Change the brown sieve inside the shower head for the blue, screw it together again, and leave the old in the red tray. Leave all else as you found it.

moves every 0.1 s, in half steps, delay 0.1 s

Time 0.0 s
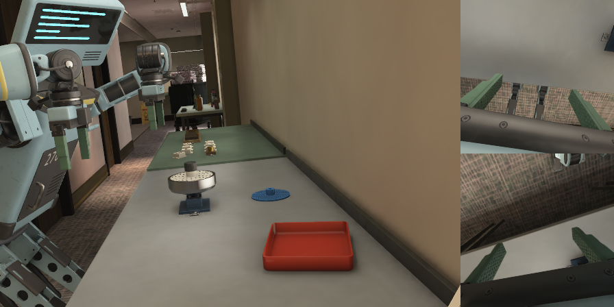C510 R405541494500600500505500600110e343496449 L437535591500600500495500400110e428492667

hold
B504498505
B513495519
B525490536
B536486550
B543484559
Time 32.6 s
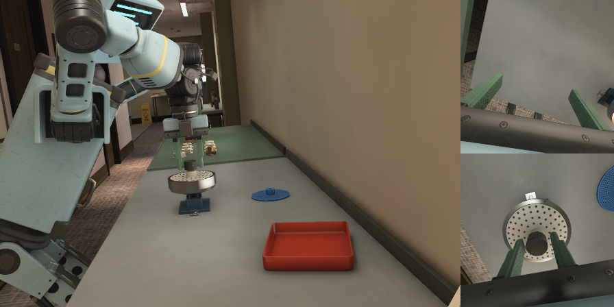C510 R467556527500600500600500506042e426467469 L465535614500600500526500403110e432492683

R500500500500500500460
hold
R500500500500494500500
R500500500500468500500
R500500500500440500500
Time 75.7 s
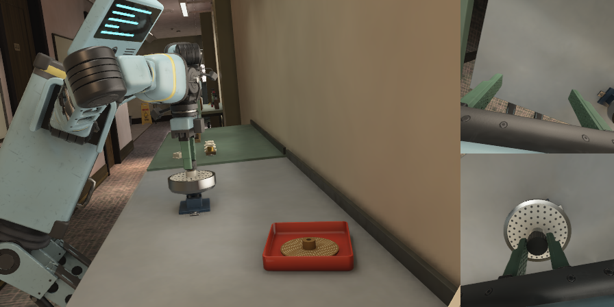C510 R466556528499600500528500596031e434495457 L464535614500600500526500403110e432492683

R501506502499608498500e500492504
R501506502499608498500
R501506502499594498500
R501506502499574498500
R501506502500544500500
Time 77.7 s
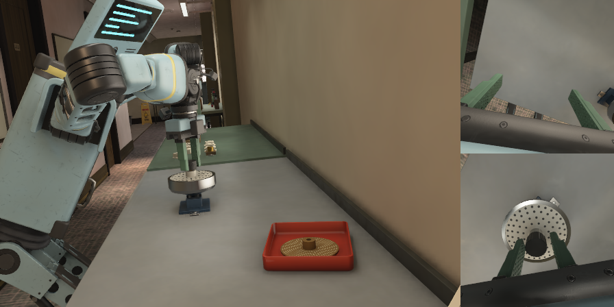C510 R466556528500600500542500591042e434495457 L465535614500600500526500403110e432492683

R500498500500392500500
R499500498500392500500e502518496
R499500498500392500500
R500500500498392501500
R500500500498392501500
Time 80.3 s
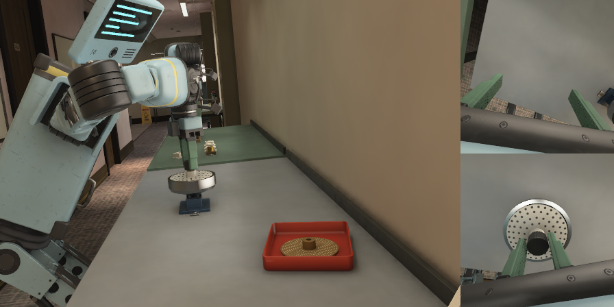C510 R466556528500600500545500411031e436501455 L465535614500600500526500403110e432492683

R501500502500500500500
hold
R501500502500516500500
R501500502500544500500
R501500502500574500500
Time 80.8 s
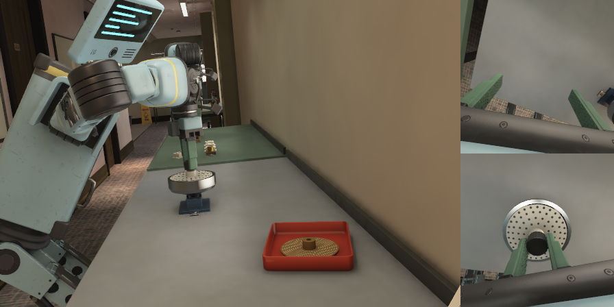C510 R466556528500600500541500409030e436501456 L465535614500600500526500403110e432492683

R501500502502596499500e500502500
R501500502502606499500
R501500502502608499500
R501500502502608499500
R501500502501608497500
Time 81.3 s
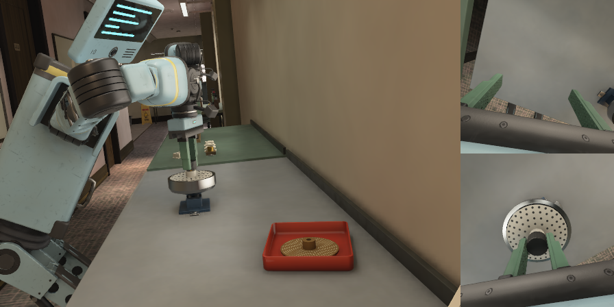C510 R466556528500600500456500410030e436500456 L465535614500600500526500403110e432492683

R501500502501608497500
R499500503501608497500e500500500
R499500503501608497500
R499500503501608497500
R501500502501608497500
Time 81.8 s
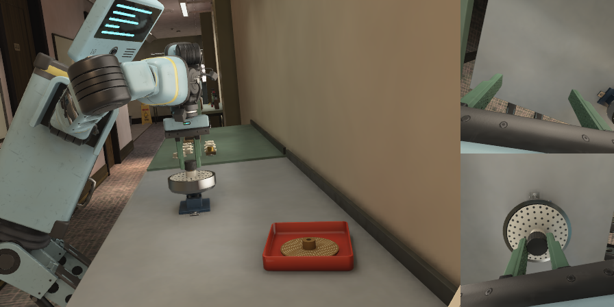C510 R466556528499600499400499491030e436499456 L465535614500600500526500403110e432492683

R501500502501608497500
R501500502501608497500
R501500502500608496500e498498501
R501500502498608497500
R499500503498608497500
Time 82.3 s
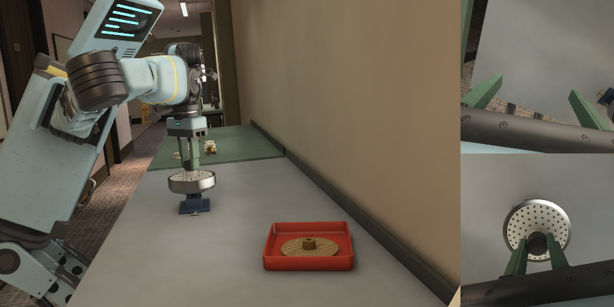C510 R466556527499600500441499580030e435497456 L465536614500600500526500403110e432492684

R499500503498608497500
R499500503499608498500
R499500503499608498500e500490504
R499500503499608498500
R499500503499608498500
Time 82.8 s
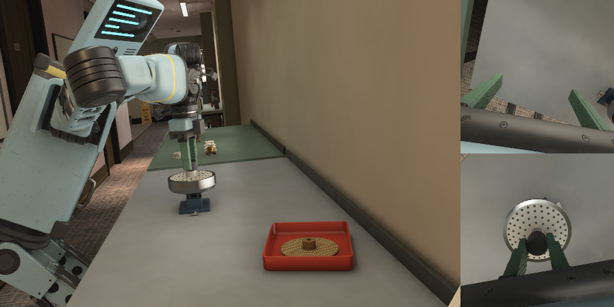C510 R466556527500600501538500592030e434495456 L465535614500600500526500403110e432492683

R499500503499608498500
R499500503500598500500e500490504
R499500503500584500500
R499500503500558500500
R499500503500526500500
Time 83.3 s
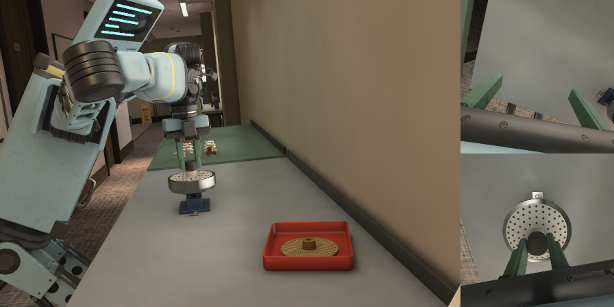C510 R466556527500600500597500523030e433492457 L465535614500600500526500403110e432492683

hold
R499500503500500500500
hold
R499500503500500500512
hold
hold
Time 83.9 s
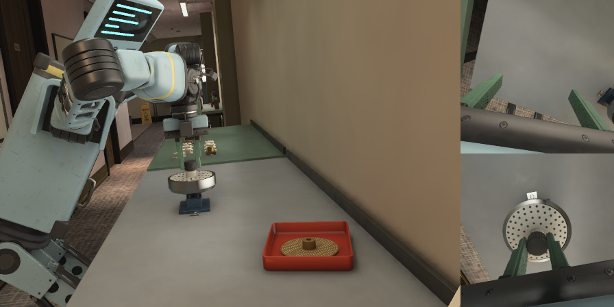C510 R466556527500600500599500511033e433492457 L465535614500600500526500403110e432492684

hold
R500500500500482500500
R500500500500454500500
R500500500500428500500
R500500500500406500500e503516498
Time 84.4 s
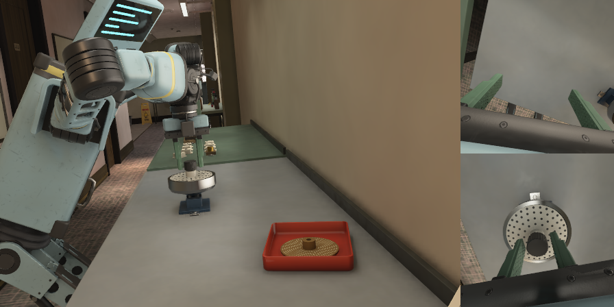C510 R466556528500600500596500527042e434492457 L465535614500600500526500403110e432492684

R500500500498396501500
R500500500498394501500
R500500500500392500500
R500502500501392502500e504518495
R502500499498392501500
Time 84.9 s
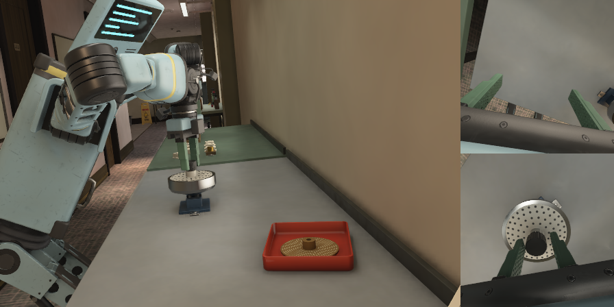C510 R466556528500600500533500594042e434495457 L465535614500600500526500403110e432492683

R502500499498392501500
R500500500500392500500
R500500500500392500500
R499500498500392500500e502512499
R500500500498392501500
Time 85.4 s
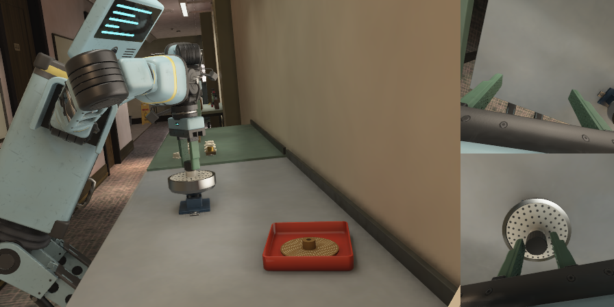C510 R466556528500600500436500577042e435497456 L465535614500600500526500403110e432492684

R500500500498392501500
R500500500498394501500
R500500500501394502500e502510499
R500500500501392502500
R500500500500392500500
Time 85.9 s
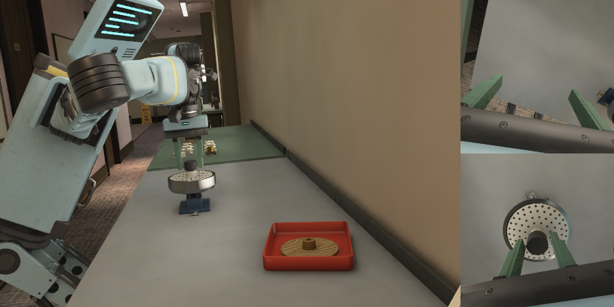C510 R466556528500600500401500485042e435499456 L465535614500600500526500403110e432492684

R500500500500392500500
R500500500500392500500e502510499
R500500500500392500500
R499500498498392501500
R500500500498392501500
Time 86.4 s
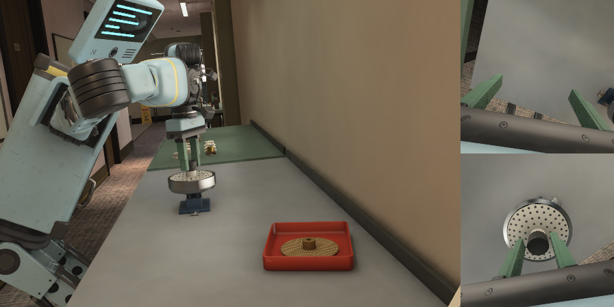C510 R466556528500600500462500408042e436501456 L465536614500600500526500403110e432492683

R500500500500400500500
R500500500500416500500
R500500500500442500500
R500500500500474500500
hold
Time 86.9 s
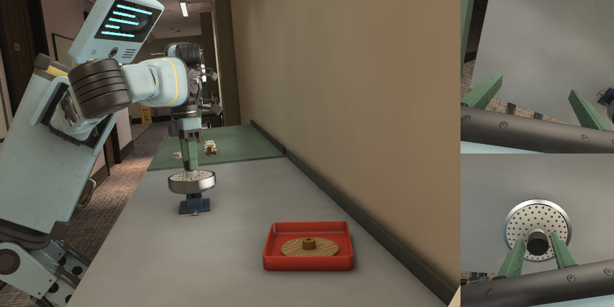C510 R466556528500600500542500409042e436501456 L465535614500600500526500403110e432492683

hold
R500500500500500500460
R500500500500500500460e501506497
R500500500500500500466e501506497
Re503504501
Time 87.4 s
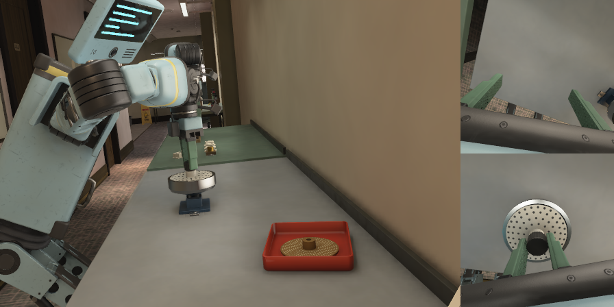C510 R466556528500600500545500411031e436501456 L465535614500600500526500403110e432492683

R498500501500506500500
R498500501500530500500
R498500501500560500500
R499500503502586499500
R499500503502600499500
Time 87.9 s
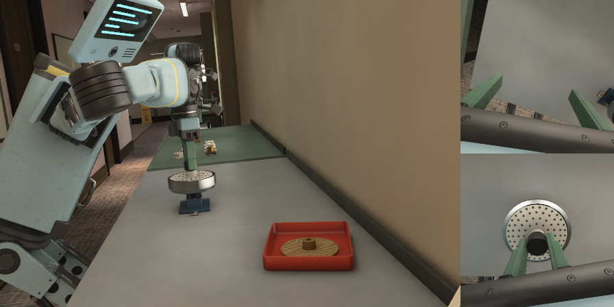C510 R466556528500600500523500403031e436502456 L465536614500600500526500403110e432492684

R499500503502608499500
R499500503502610499500
R499500503501610497500
R499500503501608497500e499502498
R499500503501608497500
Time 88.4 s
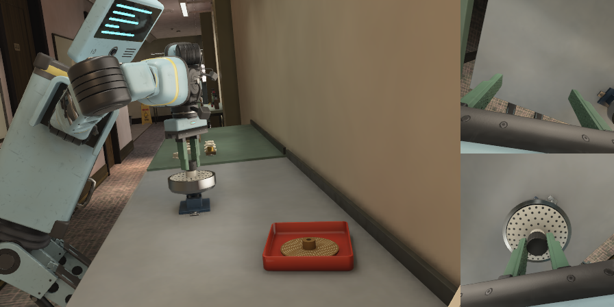C510 R466556528499600499431499427031e436499456 L465535614500600500526500403110e432492683

R499500503501610497500
R499500503501610497500
R499500503501608497500
R499500503501610497500
R499500503501610497500
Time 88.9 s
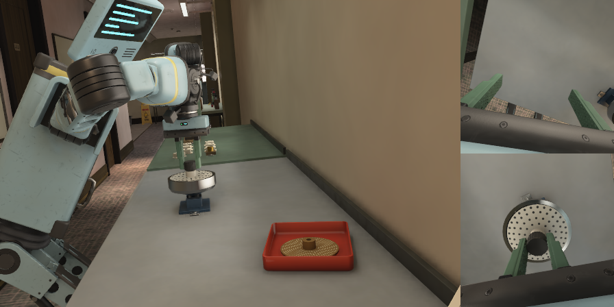C510 R466556527499600500402499521031e435498456 L465535614500600500526500403110e432492684

R499500503498610497500e501496502
R499500503498608497500
R499500503498608497500
R499500503499610498500
R501500502498610497500
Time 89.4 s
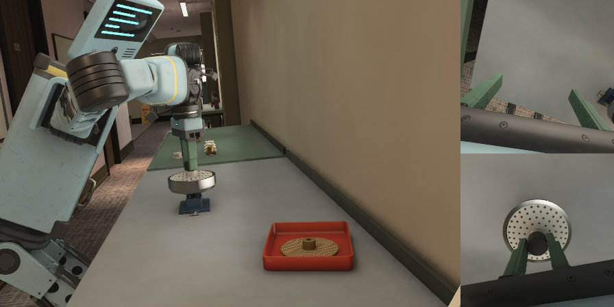C510 R466556527499600500467499594031e435497456 L465535614500600500526500403110e432492683

R501500502498610497500
R499500503499610498500
R499500503499608498500e500490504
R499500503497608499500
R499500503497606499500
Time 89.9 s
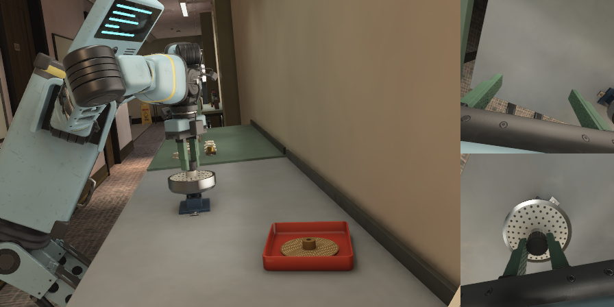C510 R466556527500600501564500577031e434495456 L465535614500600500526500403110e432492683

R499500503497594499500
R499500503498576501500
R499500503500544500500
hold
hold
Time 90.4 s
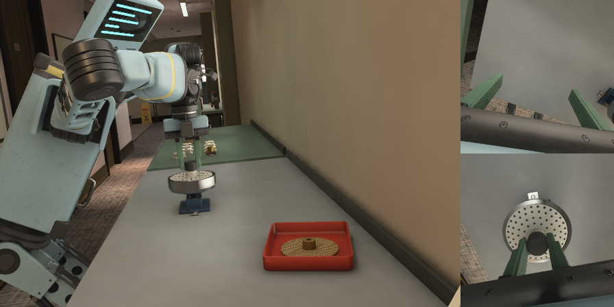C510 R466556527500600500599500513030e433492457 L465535614500600500526500403110e432492683

R499500503500502500511
hold
hold
hold
R500500500500494500500
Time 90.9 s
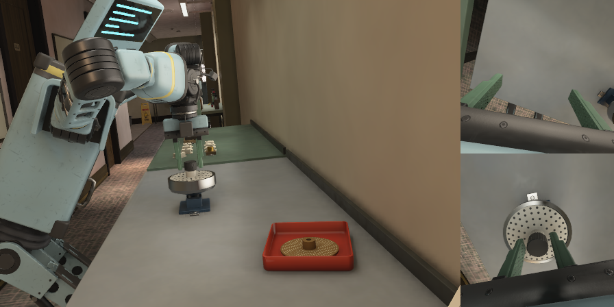C510 R466556528500600500599500511041e433492457 L465535614500600500526500403110e432492684

R500500500500470500500e503506501
R500500500498440501500
R500500500498416501500
R500500500500400500500e502514496
R500500500500394500500
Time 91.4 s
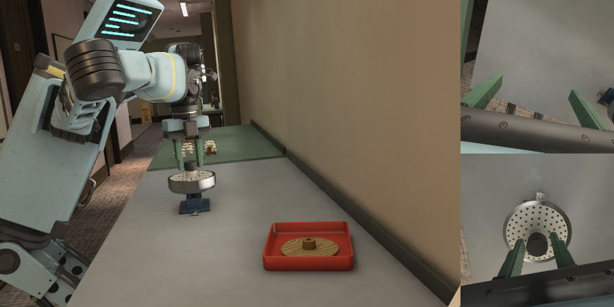C510 R466556528500600500587500550041e434492458 L465535614500600500526500403110e432492684

R502500499500392500500
R502500499500392500500e502514496
R500500500498392501500
R499502498498392501500
R500500500501392502500
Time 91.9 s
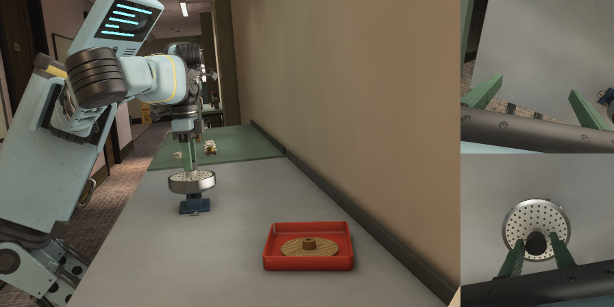C510 R466556528500600500502500600041e435496457 L465535614500600500526500403110e432492683

R500500500501394502500e502510499
R500500500498394501500
R500500500500392500500
R500500500500392500500e502514496
R500500500500392500500
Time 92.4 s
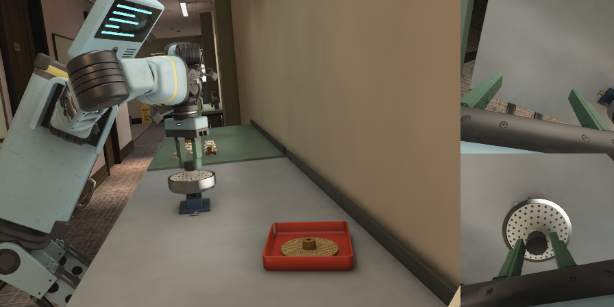C510 R466556528500600500416500554041e435497456 L465535614500600500526500403110e432492683

R500500500498392501500
R500500500498392501500
R500500500500392500500
R500500500500392500500
R500500500500392500500e502510499
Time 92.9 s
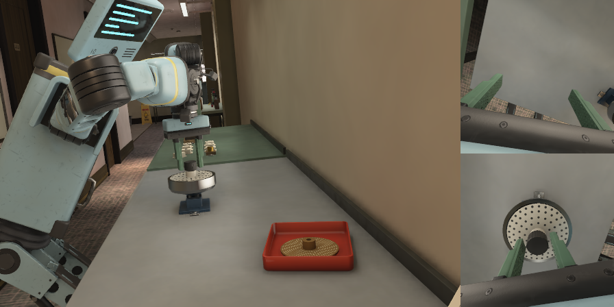C510 R466556528500600500410500456041e436499456 L465535614500600500526500403110e432492684

R500500500500392500500
R499500498498394501500
R500500500498392501500
R500500500501394502500
R502500499501408502500e501512497
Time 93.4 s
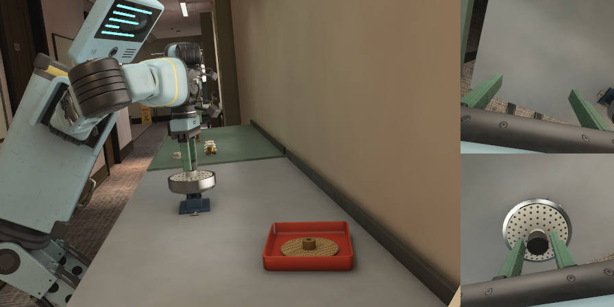C510 R466556528500600500491500400041e436500456 L465535614500600500526500403110e432492683

R500500500500426500500
R500500500500458500500
hold
hold
R500500500500500500460
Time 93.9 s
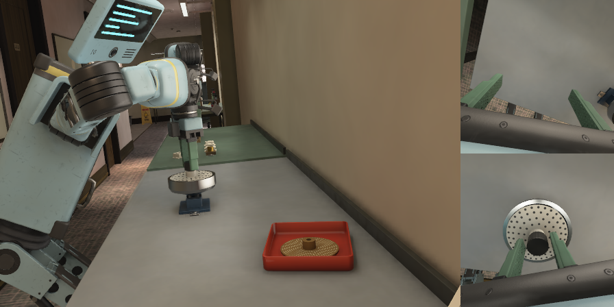C510 R466556528500600500545500411041e436502456 L465535614500600500526500403110e432492683

R500500500500500500460
R500500500500500500467
hold
R500500500500506500500
R500500500500530500500
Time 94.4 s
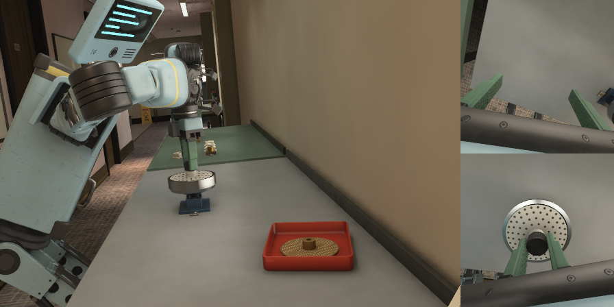C510 R466556528500600500545500411030e436502456 L465535614500600500526500403110e432492683

R499500503500560500500
R499500503500584500500
R499500503501600497500
R499500503501606497500
R499500503501608497500e500500500
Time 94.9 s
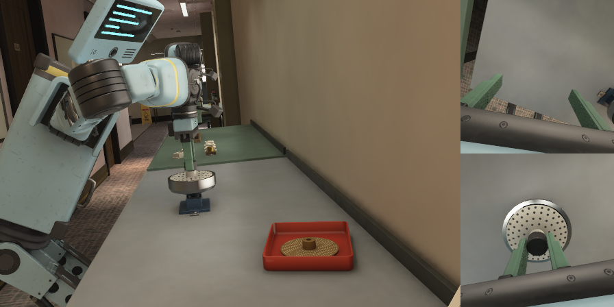C510 R466556528500600500486500401030e436501456 L465535614500600500526500403110e432492683

R499500503501610497500
R499500503501608497500
R499500503501608497500
R499500503501608497500
R499500503499608498500
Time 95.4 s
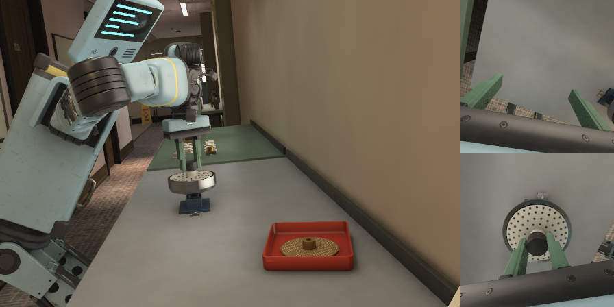C510 R466556527499600500408499461030e435499456 L465536614500600500526500403110e432492683

R499500503499608498500e500496500
R499500503499608498500
R499500503499608498500
R499500503498610497500
R499500503498610497500
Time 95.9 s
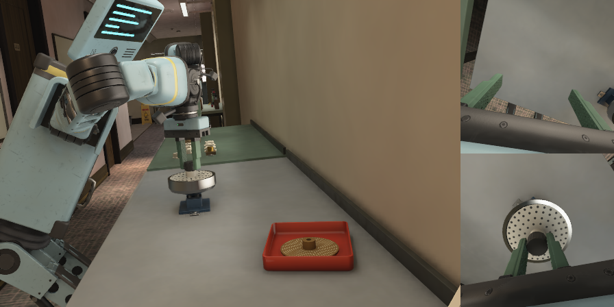C510 R466556527499600501419499558030e435498456 L465535614500600500526500403110e432492683

R499500503499608498500e500492504
R501500502499608498500
R501500502499608498500
R499500503497608499500e503490505
R499500503497608499500
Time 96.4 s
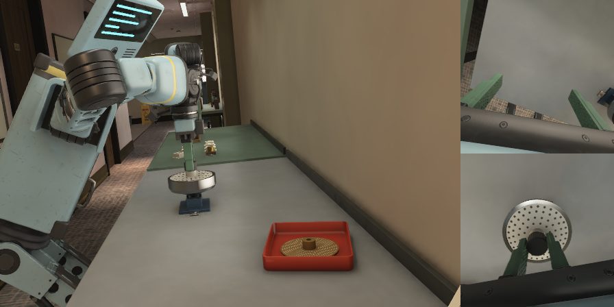C510 R466557527499600501508499600030e434496456 L465535614500600500526500403110e432492684

R499500503497608499500
R499500503497608499500
R499500503497606499500
R499500503498594501500
R499500503498574501500e502490503
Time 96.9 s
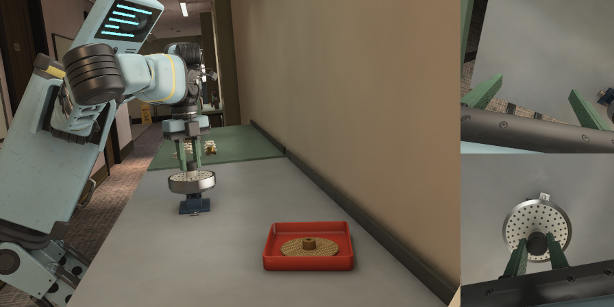C510 R466557527500600500589500545030e434494457 L465535614500600500526500403110e432492683

R499500503500542500500
R499500503500516500500
hold
hold
R499500503500498500512
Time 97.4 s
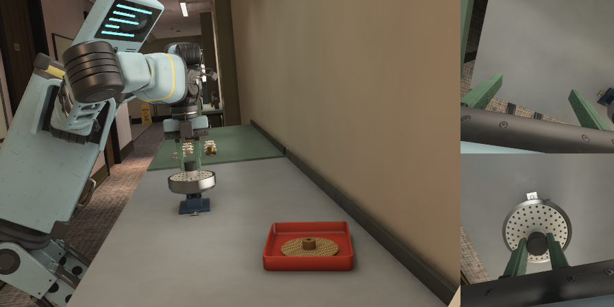C510 R466557527500600500599500511030e433493457 L465535614500600500526500403110e432492683

hold
hold
hold
R500500500498496501500
R500500500498470501500
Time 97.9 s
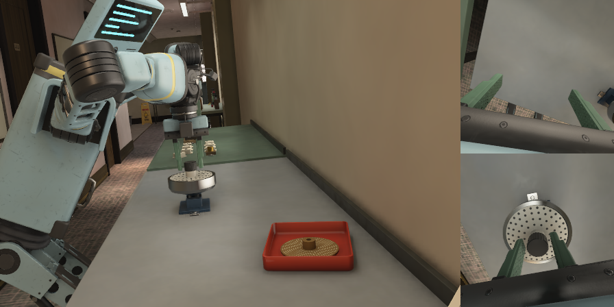C510 R466557528500600500599500512042e434492457 L465535614500600500526500403110e432492684

R500500500500440500500
R500500500500416500500
R500500500500400500500
R500500500500394500500e502514496
R500500500500392500500
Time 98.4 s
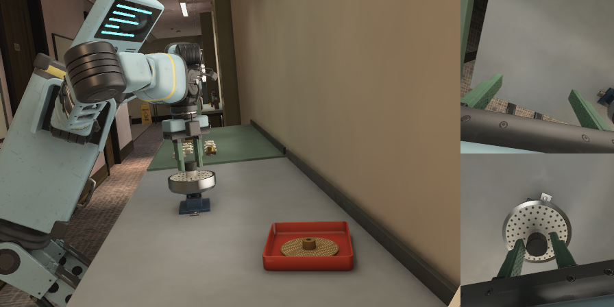C510 R466557528500600500575500566042e434493457 L465535614500600500526500403110e432492683

R501502497498392501500
R502500499498392501500e506514499
R500500500499392503500
R500500500501392502500
R500500500500394500500
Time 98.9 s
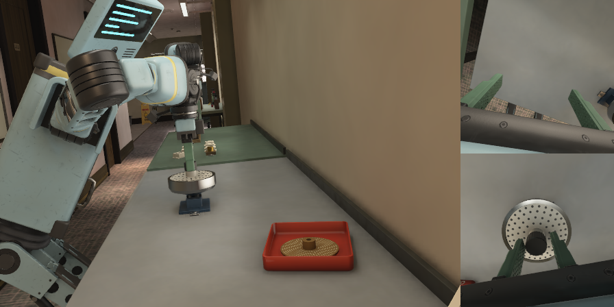C510 R466557528500600500472500596042e435497456 L465535614500600500526500403110e432492684

R500500500500394500500
R500500500498392501500
R500500500498392501500
R500500500500392500500e502510499
R500500500500392500500
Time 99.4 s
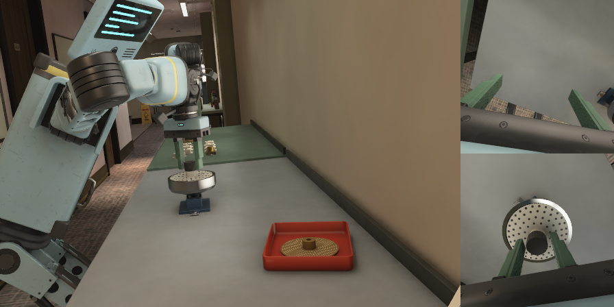C510 R466557528500600500407500536042e435498456 L465535614500600500526500403110e432492684

R499500498500392500500
R500500500500392500500
R500500500498392501500e504508500
R500500500498392501500
R500500500500392500500
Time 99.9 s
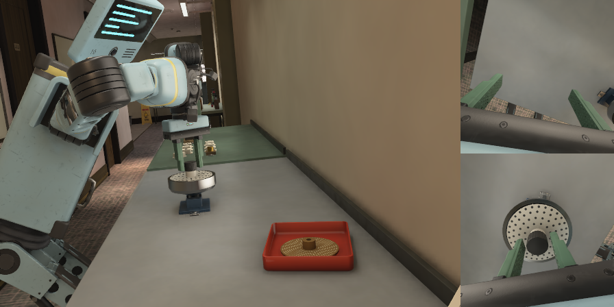C510 R466557528500600500421500438042e436500456 L465535614500600500526500403110e432492683

R500500500500392500500
R500500500498392501500
R500500500498396501500
R500500500501408502500e501512497
R500500500501426502500
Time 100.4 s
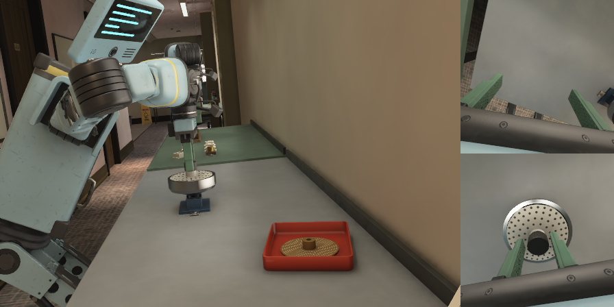C510 R466557528500600499511499401042e436500456 L465535614500600500526500403110e432492683

R502500499500458500500
hold
R500500500500498500500
hold
hold
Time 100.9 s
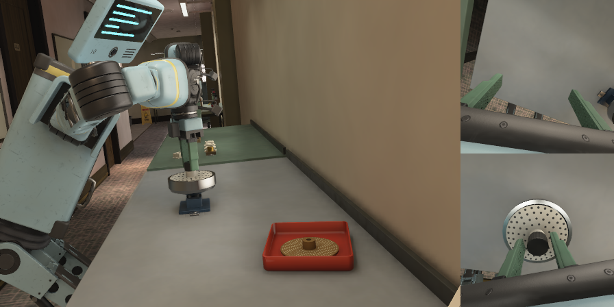C510 R466557528500600500545500411042e436502456 L465535614500600500526500403110e432492683

R500500500500500500460
R500500500500500500460
R500500500500500500467
hold
R498500501500506500500
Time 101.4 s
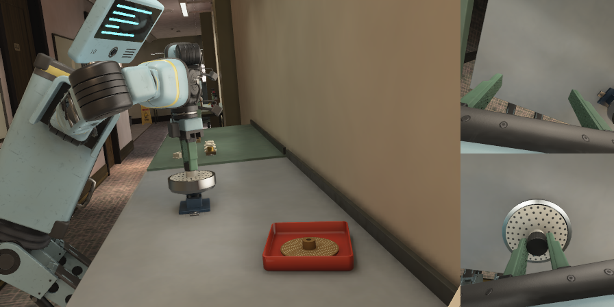C510 R466557528500600500545500411030e436502456 L465535614500600500526500403110e432492683

R498500501500530500500
R498500501502560499500
R498500501502584499500
R499500503502600499500
R499500503501608497500
